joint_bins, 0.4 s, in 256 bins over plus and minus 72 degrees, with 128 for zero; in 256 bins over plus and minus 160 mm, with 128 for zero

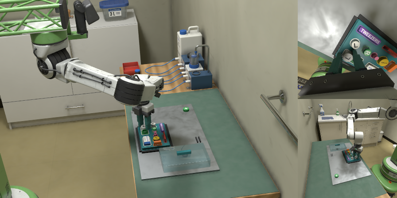R joints 44 85 -114 114 -105 70 30, 677 71 844, 0 0 -100, 69 -72 0, 34. Torso joints 435. Base. Camera 598 -1555 1861, 6 88 -47, 99 -10 -7

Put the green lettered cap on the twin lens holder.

128 130 130 129 131 129 127 93 128 128 128 128
